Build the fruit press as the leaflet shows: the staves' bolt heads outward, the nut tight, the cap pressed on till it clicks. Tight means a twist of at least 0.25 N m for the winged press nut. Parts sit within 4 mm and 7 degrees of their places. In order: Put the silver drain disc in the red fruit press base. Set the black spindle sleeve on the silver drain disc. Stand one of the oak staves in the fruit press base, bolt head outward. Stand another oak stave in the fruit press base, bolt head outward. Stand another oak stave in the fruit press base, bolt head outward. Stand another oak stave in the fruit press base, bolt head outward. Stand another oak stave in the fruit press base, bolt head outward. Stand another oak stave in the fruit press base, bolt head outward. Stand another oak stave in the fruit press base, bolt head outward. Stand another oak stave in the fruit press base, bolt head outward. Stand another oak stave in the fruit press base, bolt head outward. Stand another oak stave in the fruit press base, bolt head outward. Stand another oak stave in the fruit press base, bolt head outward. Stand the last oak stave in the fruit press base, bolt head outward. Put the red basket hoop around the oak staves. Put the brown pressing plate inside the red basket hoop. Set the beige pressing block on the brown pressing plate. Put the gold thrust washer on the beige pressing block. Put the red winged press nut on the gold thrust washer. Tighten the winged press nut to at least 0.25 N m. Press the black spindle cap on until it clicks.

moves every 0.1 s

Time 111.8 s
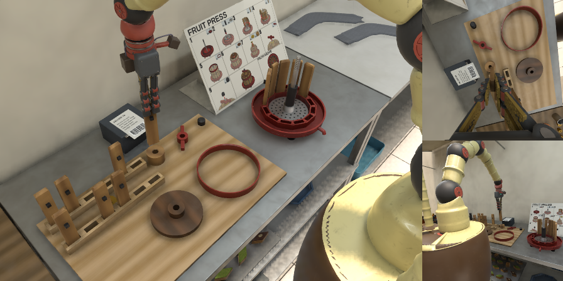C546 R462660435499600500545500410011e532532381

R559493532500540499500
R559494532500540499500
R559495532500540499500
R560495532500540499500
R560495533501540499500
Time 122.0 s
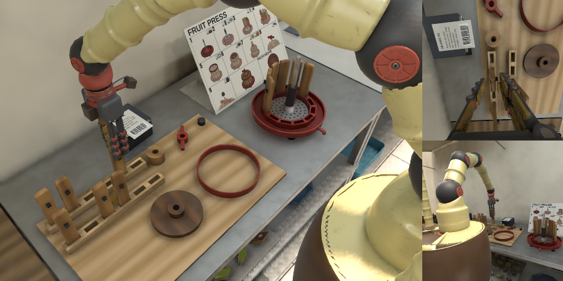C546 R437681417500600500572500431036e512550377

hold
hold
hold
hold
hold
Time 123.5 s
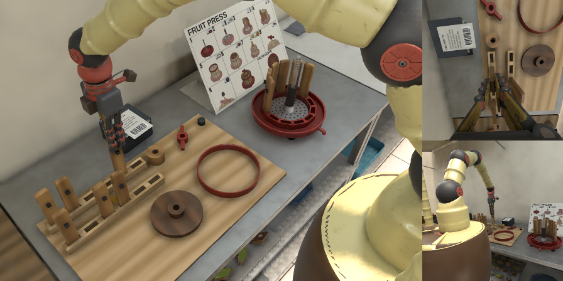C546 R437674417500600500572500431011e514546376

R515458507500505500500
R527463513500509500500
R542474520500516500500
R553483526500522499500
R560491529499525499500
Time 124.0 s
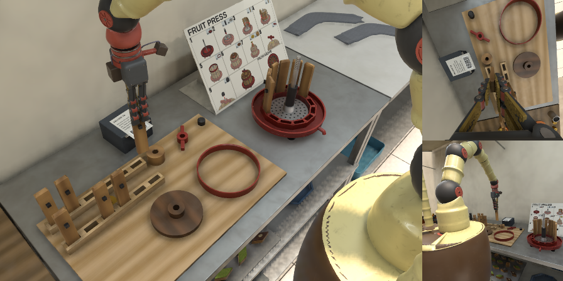C546 R456660426499600500551500414011e527533377

R561494529500526499500
R561495529500527499500
R561495528500527499500
R560495529500527499500
R561495529501527499500
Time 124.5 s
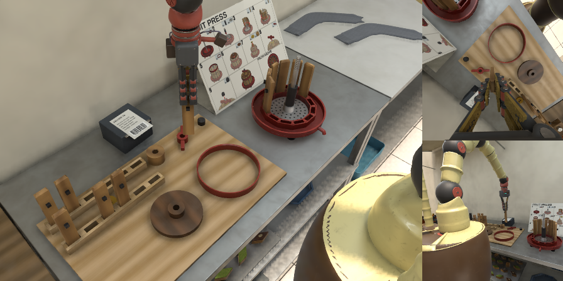C546 R484658440499600500509500400011e544525382

R561496529500527499500
R561496529500527499500
R561497530500527499500
R561498530501527498500
R561499529501527498500
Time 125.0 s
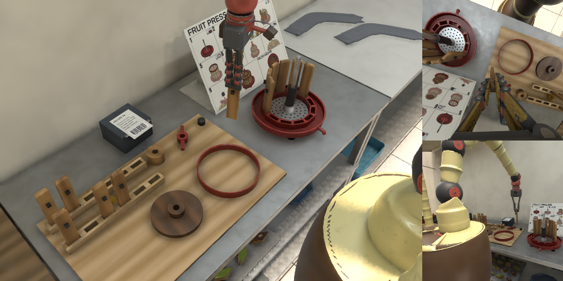C546 R519657458500600500456500410011e559522387

R561501529500526499500
R560505529500523499500
R558508528500518499500
R549513523501510499500
R537517517501504499500
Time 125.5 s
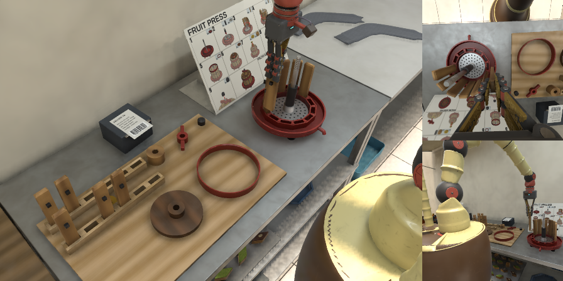C546 R548662472499600499430499428011e571524395

R521519509
R508516503
R501509499
R499502499
hold
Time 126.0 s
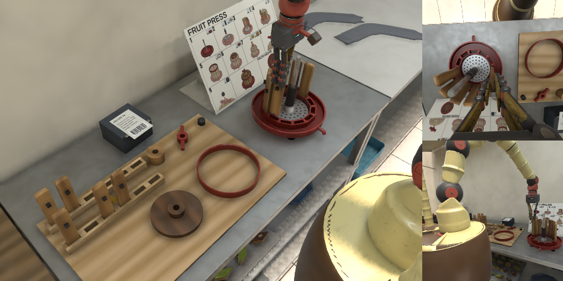C546 R551668474500600500430500428011e573528400

hold
hold
hold
hold
R498498498
hold
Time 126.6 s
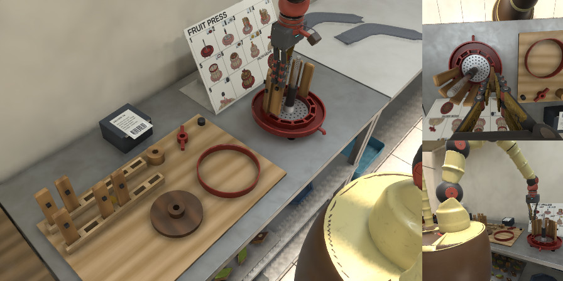C546 R551668474500600500430500428011e572528400

hold
R500498498
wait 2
R500500499
R500502498
R501504498
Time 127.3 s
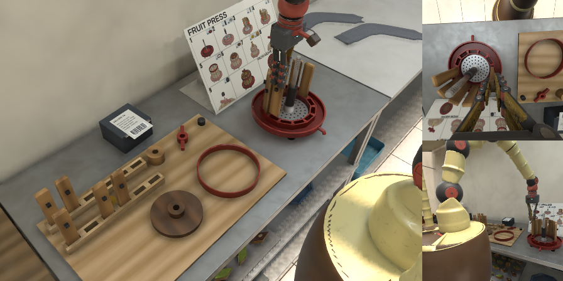C546 R551669474500600500430500428011e572528400

R501504498
R501504498
R500503498
R500504498
R500504499
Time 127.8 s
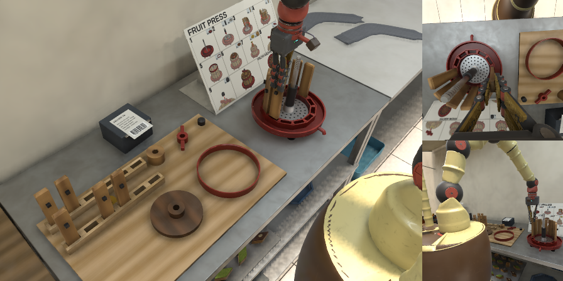C546 R551672473500600500430500428011e572529401

R501504499
R501503499
R500503498
R500503498
R500504498
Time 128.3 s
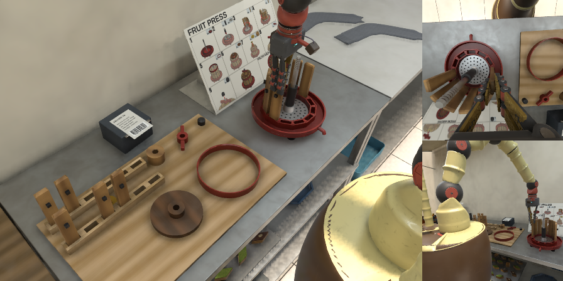C546 R551675473500600500430500428011e572531403

R500504499
R500503499
R500503499
R500503499
R500503499
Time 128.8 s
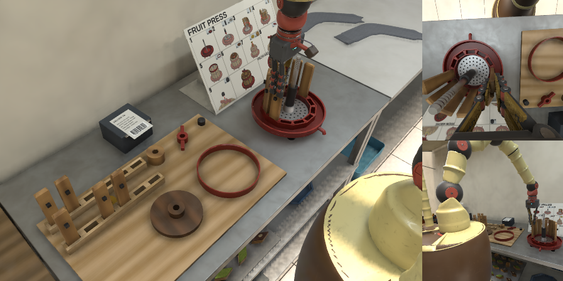C546 R551677473500600500430500428011e571532404

R500502499
hold
hold
R500498499
hold
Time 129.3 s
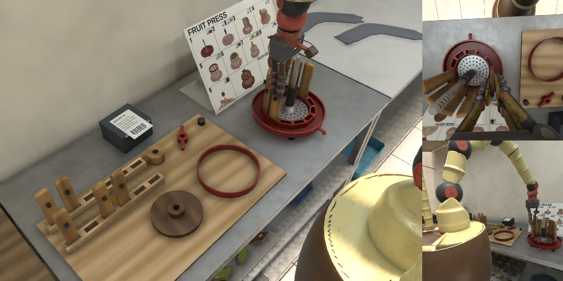C546 R551678473500600500430500428011e571533404

hold
hold
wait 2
R500499498500500500514
R500499498500500500513
hold
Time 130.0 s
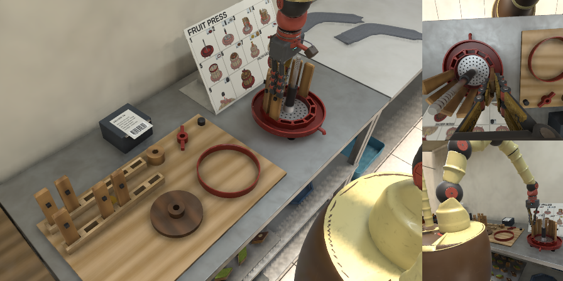C546 R551678473500600500430500428011e571533404

hold
hold
R500498499
hold
hold
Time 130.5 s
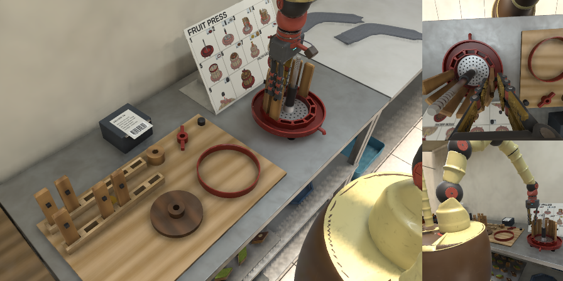C546 R551678473500600500430500428024e571533404

R500495499
R500489499
R500478499501500500512
R499465498
R492458493500498500500
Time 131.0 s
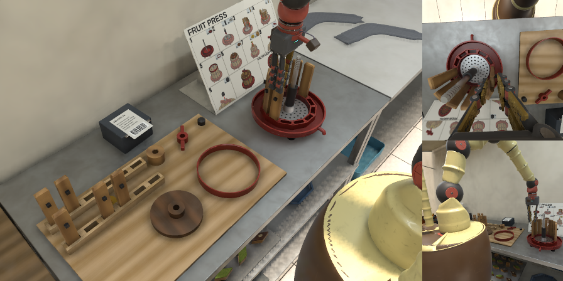C546 R551672474500600500430501428024e572528400

R481461485499494500500
R468470476499489500500
R455482467500482500500
R447491461500476500500
R445496458499474500500
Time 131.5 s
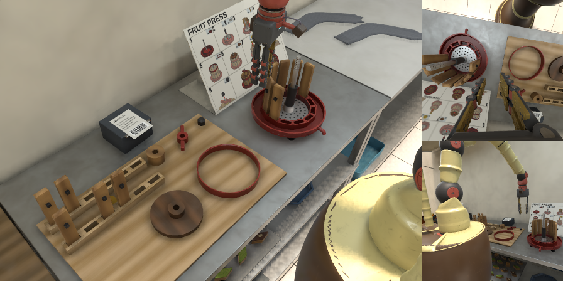C546 R533657460500600501450501413036e567520387

R445497458499474500500
R446498458499473501500
R445497459499473501500
R445497459499473501500
R445498459499474501500
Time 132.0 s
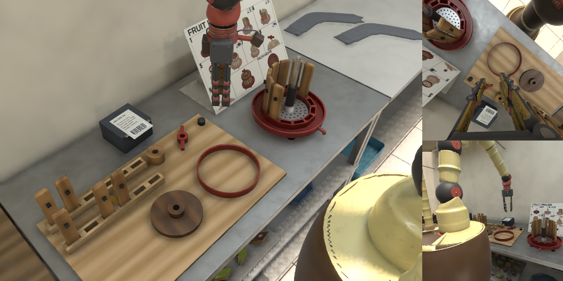C546 R503656438501600501497501400036e555519377

R446499460499474501500
R446499460499473501500
R446500460499473502500
R446501459499473502500
R446502459499473501500
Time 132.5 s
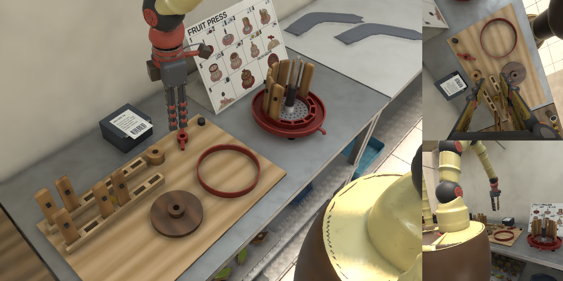C546 R474656417501600500543500410036e541522370

R446503460499475501500
R445506460499478501500
R449511463500482501500
R456516467500489502500
R469517476
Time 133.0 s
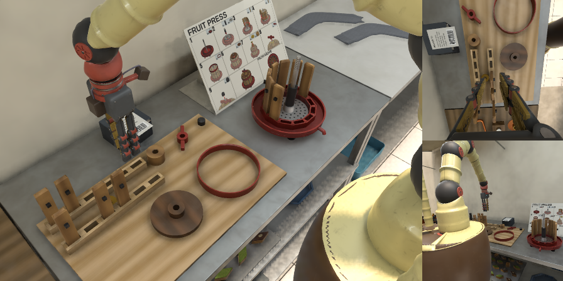C546 R447661397501600501572500431036e524530363

R484517487499499501500
R494513496
R500507499
hold
hold
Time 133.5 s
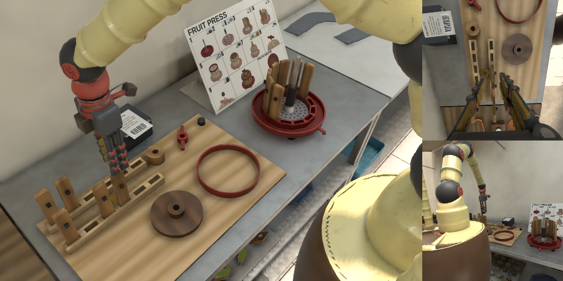C546 R442667393501600500573499431036e520534363

hold
hold
hold
hold
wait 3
R503498500
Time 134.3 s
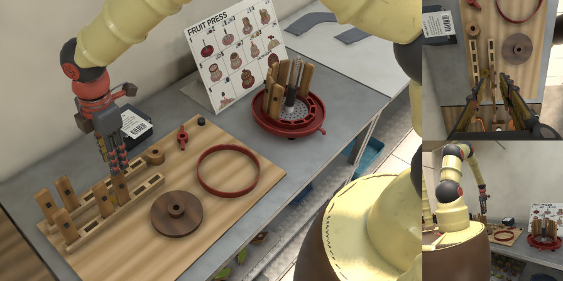C546 R442667393500600500573500431036e520534363

R504498501
hold
R502498500
hold
hold
R501503499
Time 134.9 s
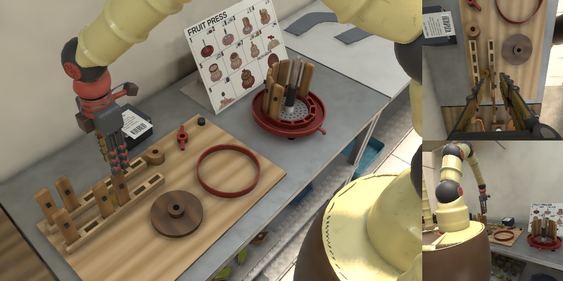C546 R442667393500600500573500431036e520534363

R501510499500499501500
R501520499
R501528499500499500500
R502527499
R502520500500500501472
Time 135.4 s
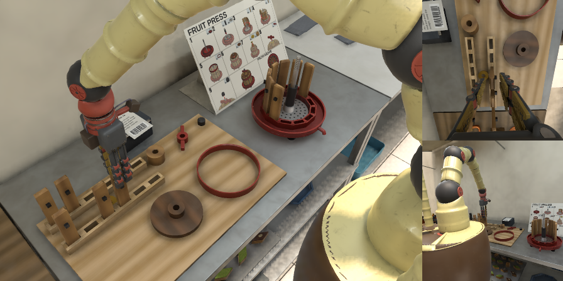C546 R442680393501600500574499432036e516540364

R502508500
hold
hold
hold
R501499500
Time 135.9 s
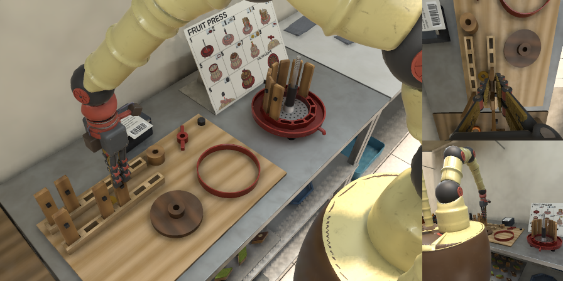C546 R442681393499600500573500432012e515541365

hold
hold
hold
R501499500500500500496
hold
R502494500
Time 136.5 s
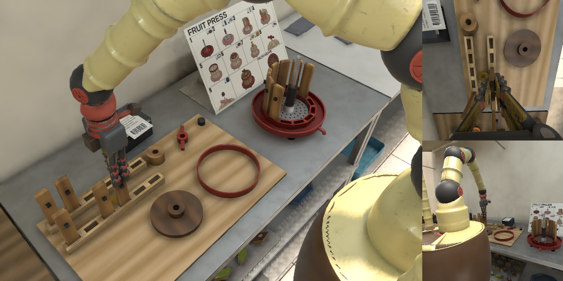C546 R442681393500600499573500432011e515542365

R502487500
R502472500
R502457500
R508451504500501500500
R516455509500503499500
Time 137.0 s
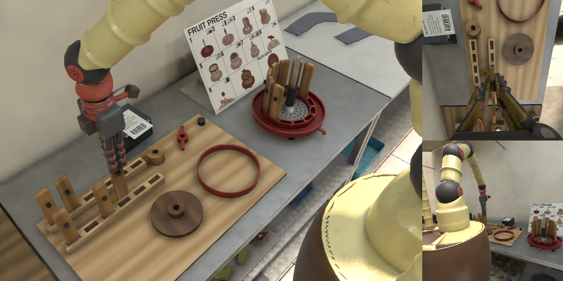C546 R442669393499600500573501432011e522533363

R529464518500506499500
R541472526500509499500
R551477531500511500500
R555476534500513500500
R557475535500514499500
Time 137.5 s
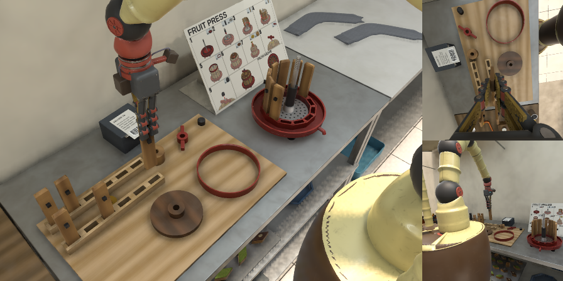C546 R464652407499600500561501420011e539521365

R557476535500514499500
R557477535500514499500
R557477535500515499500
R557476536501515498500
R557476536501514498500
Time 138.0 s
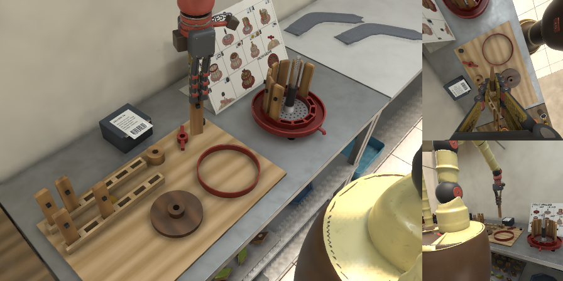C546 R494640426499600500538500407011e558512367

R558476536500514499500
R558476535500515499500
R557475536501515499500
R557476535501514498500
R558476536500514499500
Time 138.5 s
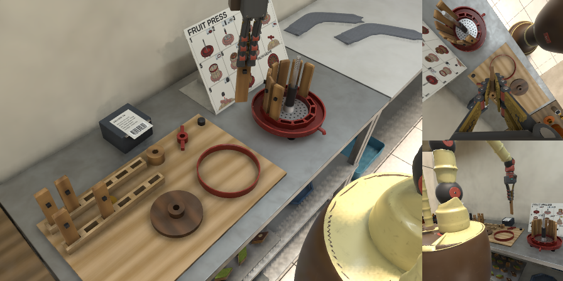C546 R523628445499600500513500401011e572508367

R558477536500514499500
R557477536500514499500
R554478534501514498500
R546481529501512499500
R537487522501509499500
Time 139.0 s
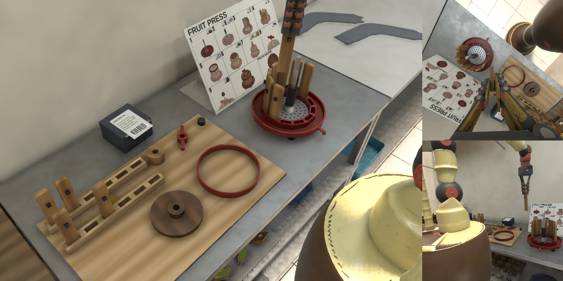C546 R551617462499600500488500401011e580507371

R526504515500507499500
R516523509500507499500
R509543505500506499500
R506557503501505499500
R505565501
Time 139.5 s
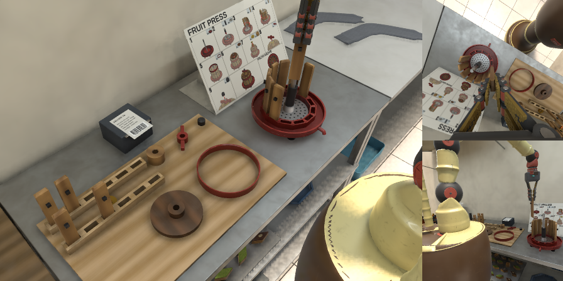C546 R559632468500600499477499403011e581512380

R504568500501502500500
R502563499
R501556498
R500542498
R500528498
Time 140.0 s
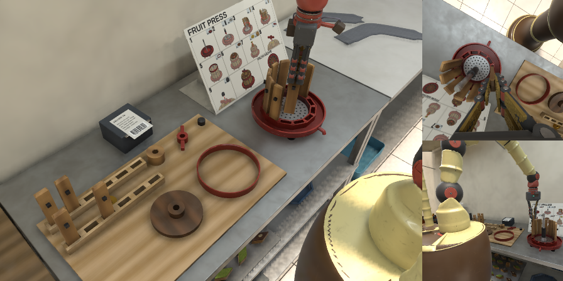C546 R561664469500600499475499403011e578523395

R500513498
R500505498
hold
hold
hold
hold
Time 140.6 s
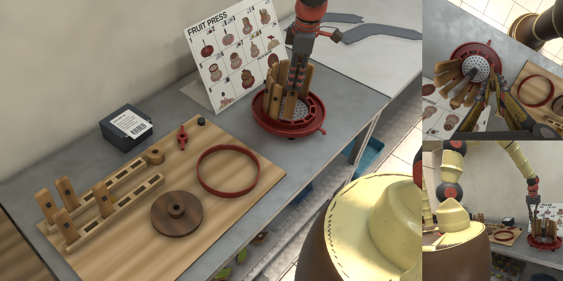C546 R561668469500600500475500403011e577525397

hold
R499498498
R498498498
hold
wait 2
R500500498
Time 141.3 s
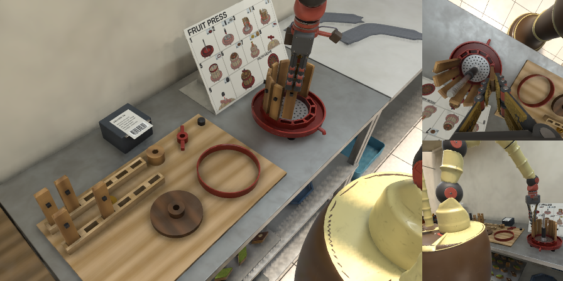C546 R560668469500600500475500403011e577525397

R500502498
R500504498
R499504499
R499504499
R500504499
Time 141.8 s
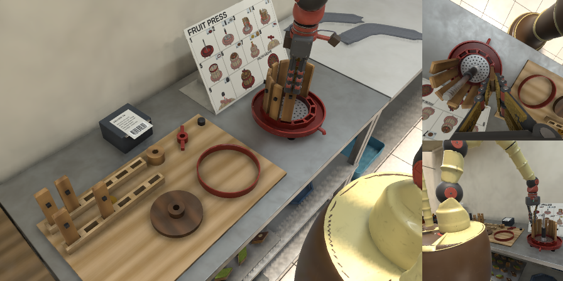C546 R560671469500600500475500403011e576526398

R500504498
R500504498
R500504498
R500504499
R500504499
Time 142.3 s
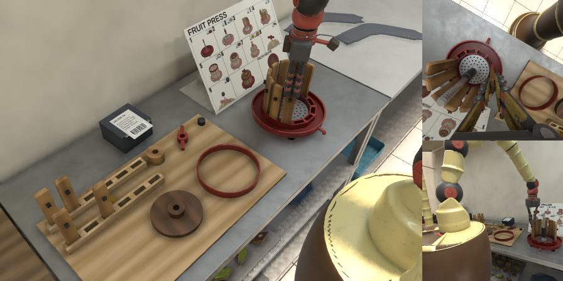C546 R560674468500600500475500403011e576528399

R500504499
R500504498
R500504498
R500504499
R500504499
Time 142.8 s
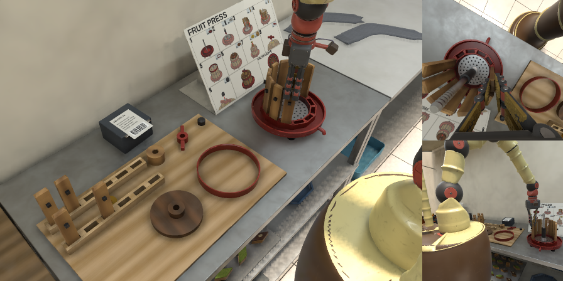C546 R560677468500600500475500403011e576529401

R500503499
R500498499
hold
hold
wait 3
R500498498501500500514
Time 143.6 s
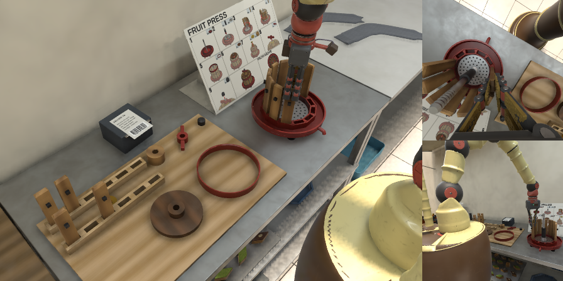C546 R560677469500600500475500403011e576530401

R500498498501500500513
hold
hold
hold
hold
